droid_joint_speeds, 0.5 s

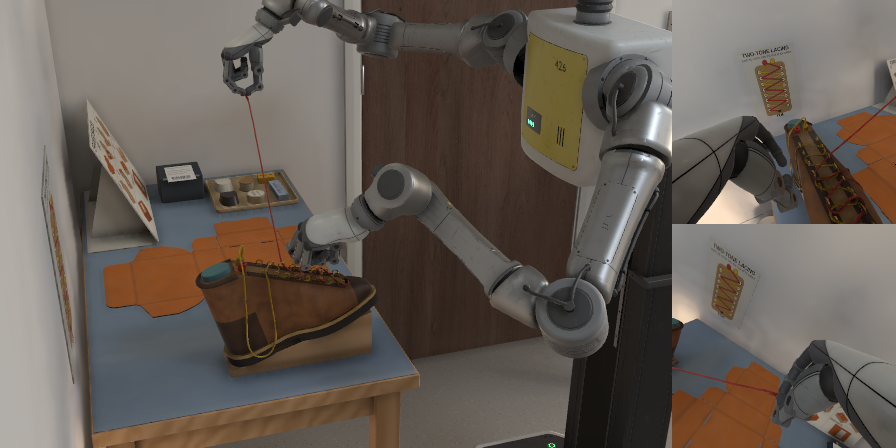R joints 46 72 -24 117 65 -85 48, 644 -379 427, 0 4 -100, 100 -2 0, 0, tips 18 43 123, 20 57 124, 7 48 70, -11 46 62. L joints 32 35 -43 123 19 -74 74, 617 72 236, 12 -42 -90, -99 0 -13, 4, tips 17 -36 122, 19 -65 124, 7 -47 80, -11 -44 72. Torso joints 832. Base. Camera 941 1406 935, -24 -88 -41, -96 27 -2

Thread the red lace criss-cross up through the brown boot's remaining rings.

[0.03, 0.15, 0.11, -0.17, 0.17, -0.01, -0.23, 1.00, 0.000, -0.004, 0.000, 0.000, 0.002, 0.000, 0.000, 0.000, -0.001, 0.000, 0.000, 0.000, 0.00, 0.00, 0.00, 0.00, 0.00, 0.00, 0.00, 0.96, 0.000, 0.000, 0.000, 0.000, 0.000, 0.000, 0.000, 0.000, 0.000, 0.000, 0.000, 0.000, 0.000, 0.000, 0.000, 0.000]
